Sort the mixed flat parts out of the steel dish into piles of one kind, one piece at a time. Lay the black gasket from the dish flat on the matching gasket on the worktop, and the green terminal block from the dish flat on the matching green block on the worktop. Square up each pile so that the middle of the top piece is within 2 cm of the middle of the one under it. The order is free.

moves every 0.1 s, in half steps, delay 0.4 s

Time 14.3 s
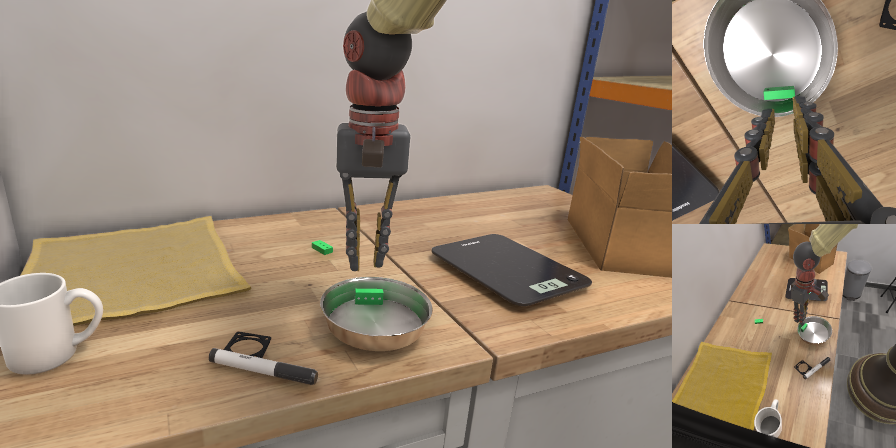C522 R514575409499600501400499494016e564434348

R503496497500388500500
R503494497500390500500
R503496497501402499500
R501496499501418499500
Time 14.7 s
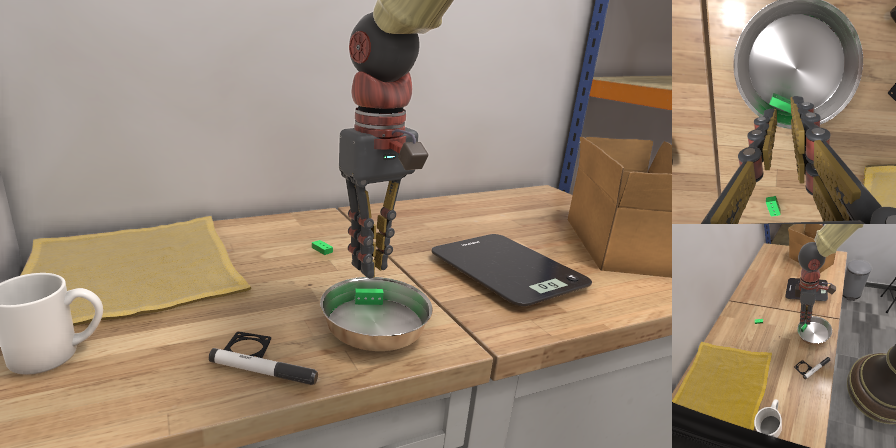C522 R515575407500600500422500437016e564434348

R501498499500450500500
R503496500500480500500
hold
hold
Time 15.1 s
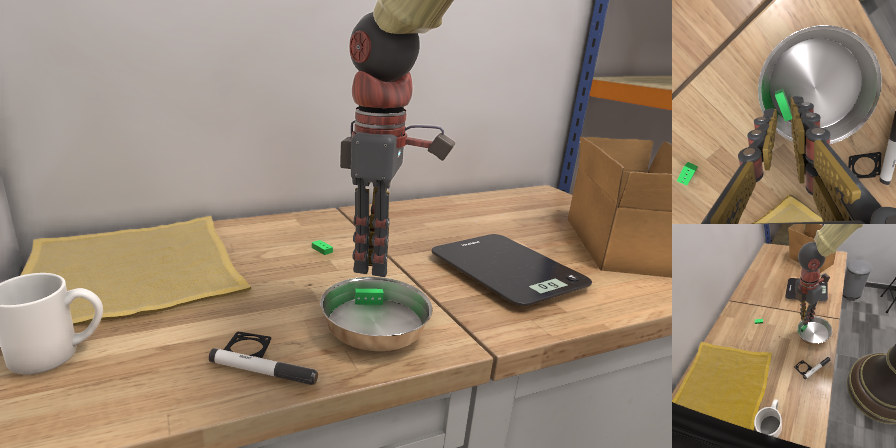C522 R515575407500600500487500401016e564433348

R504514498500502500500
R504532498
R504540498499502501500
R501532501
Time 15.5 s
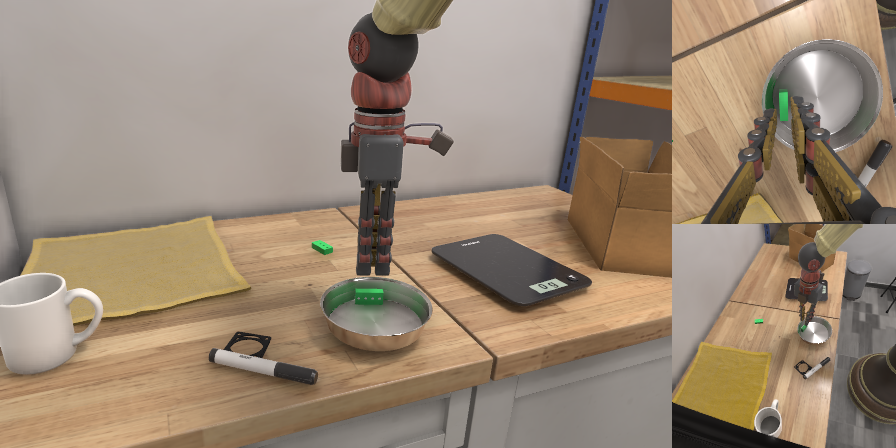C522 R515575407500600500503500400016e564433348

R504522498500502500500
R503512497
R501504496
hold
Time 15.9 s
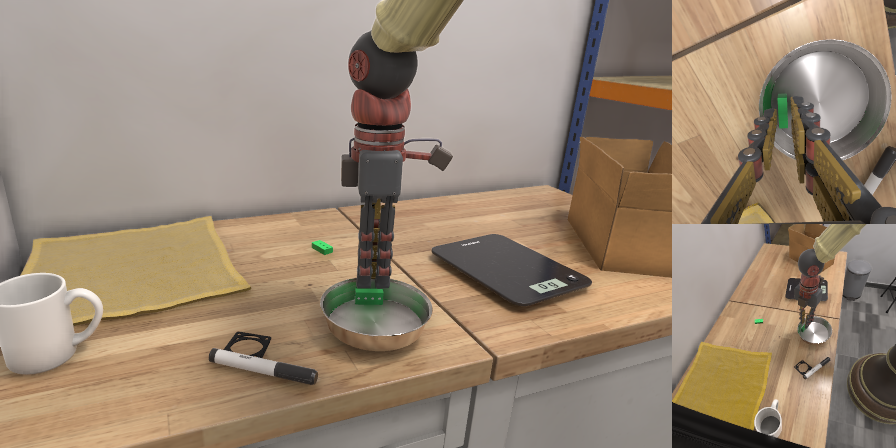C522 R515582407500600500501500400016e562438350

R503498500
R503498500500500500493
hold
hold
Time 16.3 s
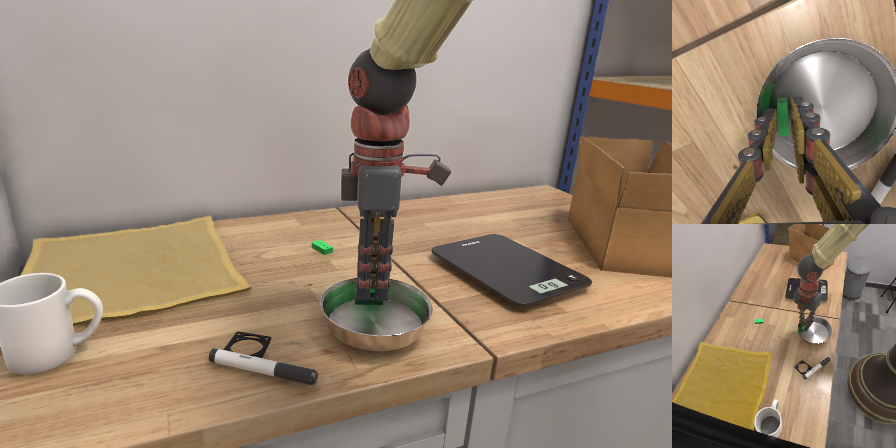C522 R515585407500600500501500400016e562440351

hold
hold
hold
R503496500501500501497
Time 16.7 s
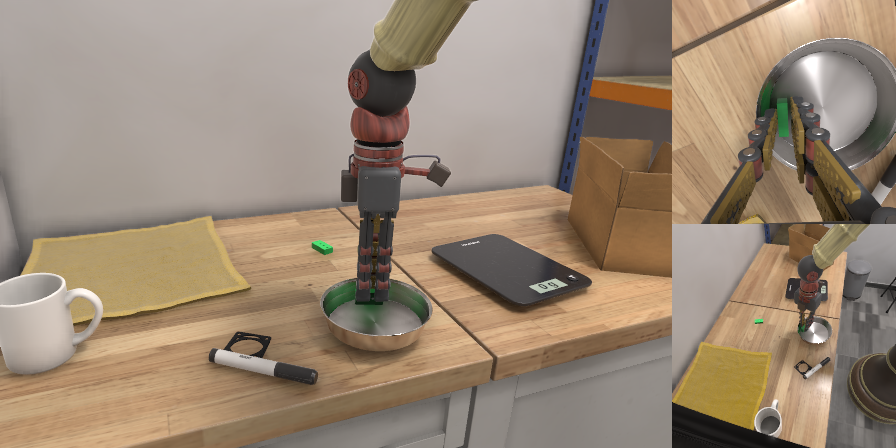C522 R515585407500600500501500400013e562440351

hold
R503496497
R503496497
hold
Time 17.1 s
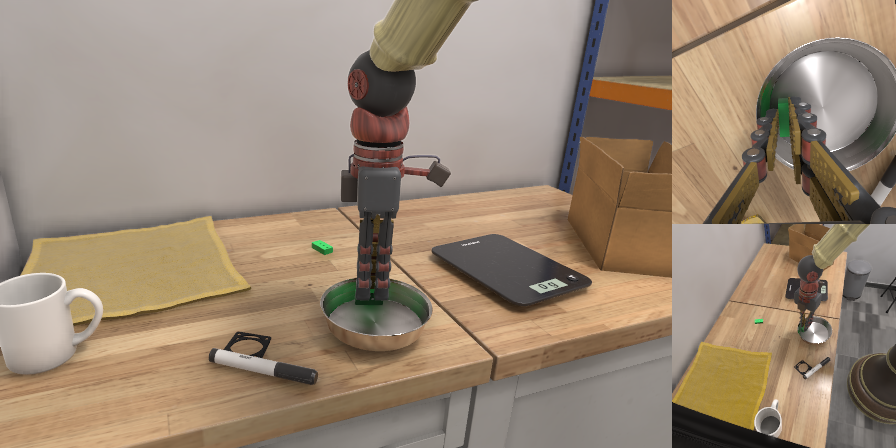C522 R515585407500600500501500400010e562440351

R503496497497500500500
R504492493489500500500
R505490486480500501500
R504490479470500499500
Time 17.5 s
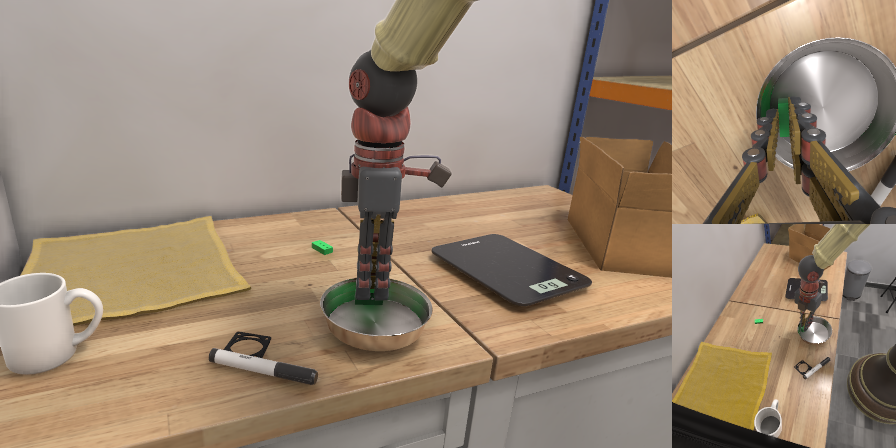C522 R515585407500600500501500400010e562440351

R503492473465500500500
R505496472459500500500
R505498474459500500500
R505502483459500500500
